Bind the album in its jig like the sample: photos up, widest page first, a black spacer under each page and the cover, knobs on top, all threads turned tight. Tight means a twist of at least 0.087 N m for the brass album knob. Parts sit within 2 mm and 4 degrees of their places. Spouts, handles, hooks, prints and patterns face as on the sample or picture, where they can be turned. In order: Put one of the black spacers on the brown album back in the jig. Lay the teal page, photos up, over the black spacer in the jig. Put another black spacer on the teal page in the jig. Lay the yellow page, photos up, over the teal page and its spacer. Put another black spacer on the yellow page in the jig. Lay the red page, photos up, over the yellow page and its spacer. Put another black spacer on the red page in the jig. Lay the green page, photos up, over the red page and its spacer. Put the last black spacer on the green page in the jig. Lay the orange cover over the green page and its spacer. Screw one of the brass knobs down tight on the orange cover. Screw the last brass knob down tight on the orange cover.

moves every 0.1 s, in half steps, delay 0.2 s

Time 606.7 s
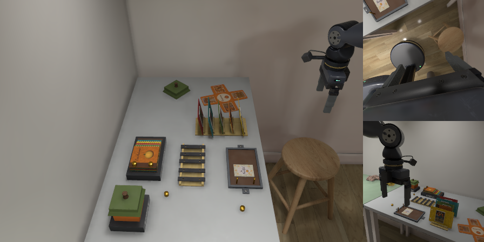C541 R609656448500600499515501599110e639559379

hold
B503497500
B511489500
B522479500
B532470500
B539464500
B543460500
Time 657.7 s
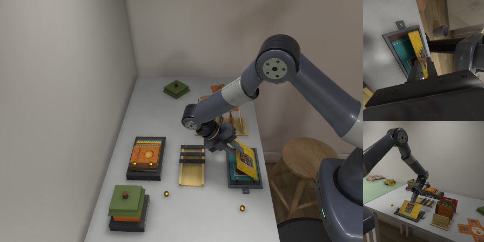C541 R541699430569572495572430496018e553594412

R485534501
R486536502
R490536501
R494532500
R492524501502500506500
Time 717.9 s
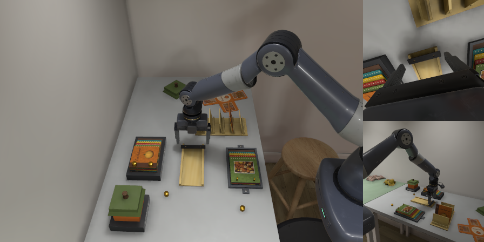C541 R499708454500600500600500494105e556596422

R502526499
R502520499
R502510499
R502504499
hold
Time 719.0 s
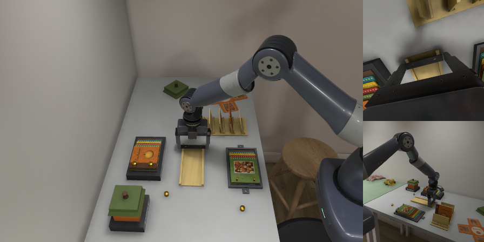C541 R499714454500600500600500494099e554599423

hold
R502498499500500500497
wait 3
R503492497
R508482493
R521468480
R537460465
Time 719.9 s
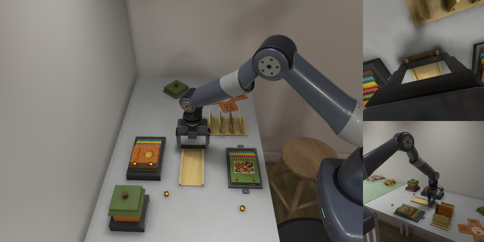C541 R499713453500600500600500494098e555597422

R553464449
R565476436
R574486429
R579492426
R579494426
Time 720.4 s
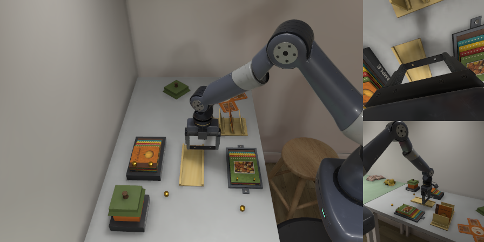C541 R510706443500600500600500494098e561585416

R577496426
R575498427
R572500430
R567502436
R559504443498500501500
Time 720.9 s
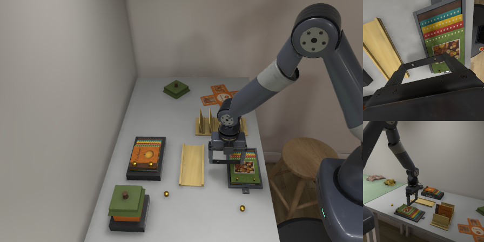C541 R532705421500600501600500494098e571571404

R543504458
R527504474
R513502487
hold
hold
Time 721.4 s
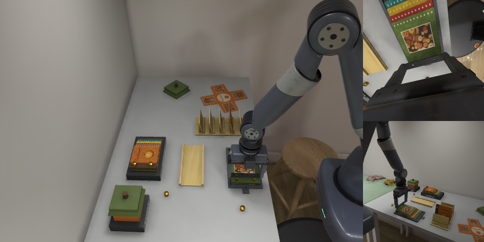C541 R544706409500600500600500494098e574569400

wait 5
R503500501
R503502501
R502506499
R500508500
R500510500
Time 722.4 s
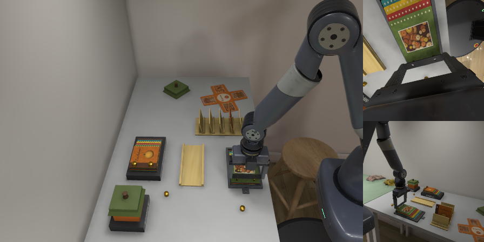C541 R544706409500600500600500494098e573569400

R501510502
R501508502
R502506499
R502506499
R502506499
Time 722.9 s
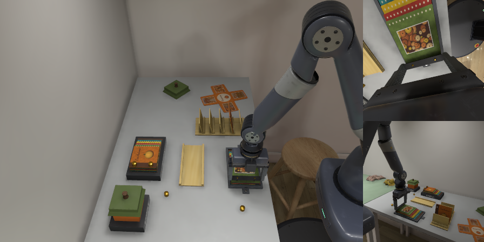C541 R544709409500600500600500494098e571571401

R501504502
hold
hold
hold
hold
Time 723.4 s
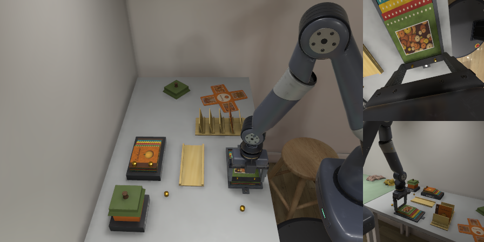C541 R544710409500600500600500494098e570571401

R502500499
hold
R500502500500500500507
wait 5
R503490501
R501476504500500500460
R501454515499500498460
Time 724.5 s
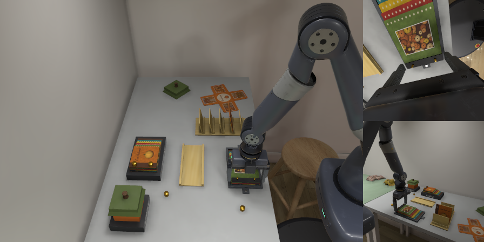C541 R544710409500600500600500494105e571571401

R499436528501500496460
R497426543501500496460
R495422556500500494460
R495432567500500494460
R493446576500500494460
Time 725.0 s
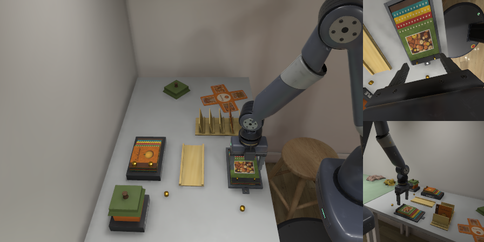C541 R544697415502600500600498494078e581565400

R493468587499500492464
R491488595499500492500
R491500600500500494500
R491502602502500493500
R491500602501500491500
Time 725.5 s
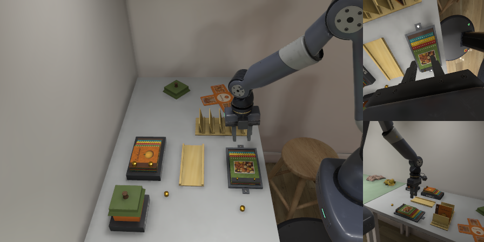C541 R541685439509600499599491494029e584566410

R489500602501500491500
R489502602502500493500
R491502600500500494500
R491502595500500494500
R491500589502500493500
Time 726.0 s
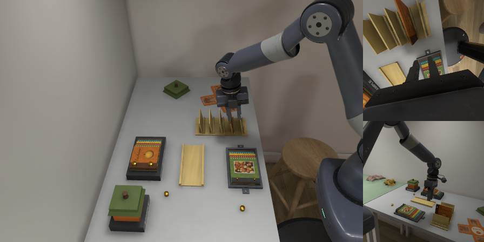C541 R538686467516599499598484494024e578576425

R495500567501500496500
R497500543501500497500
R500500519
R499498504
R502498499500500500500
